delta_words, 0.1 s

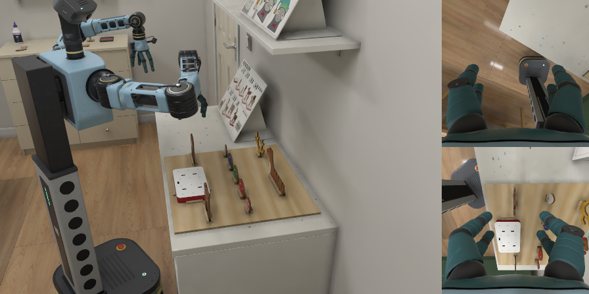R -133 651 1504, -1 100 4, 98 0 19, 75, tips 19 -44 131, 19 46 132, -19 46 132, -19 -47 132. L -396 594 1959, 0 100 0, 62 0 -78, 112, tips 19 66 131, 19 -66 131, -19 -66 131, -19 66 131. Base. Camera 878, -1 47 88, 100 2 0

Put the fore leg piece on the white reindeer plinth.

R down 1 tipaway 0 close 20t500511500i500489500m500489500r500511500 L right 0 B500500500
